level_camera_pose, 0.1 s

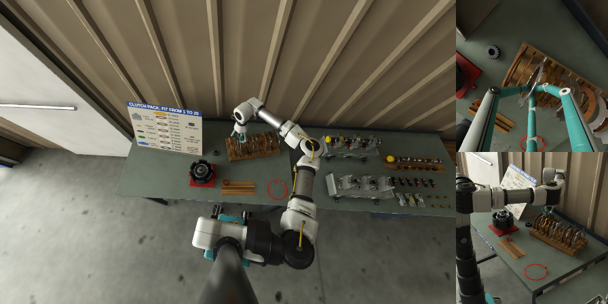R 76 964 538, 0 100 0, 99 0 17, 0, tips 0 -6 199, 3 2 199, -5 3 199. Base. Camera 1117, 0 91 42, 100 0 0
R519741385500600500599500517000t500500500i500500500m500500500 B500500500

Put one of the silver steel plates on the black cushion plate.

R520732376500600500599500517001t500509497i488492494m511493494
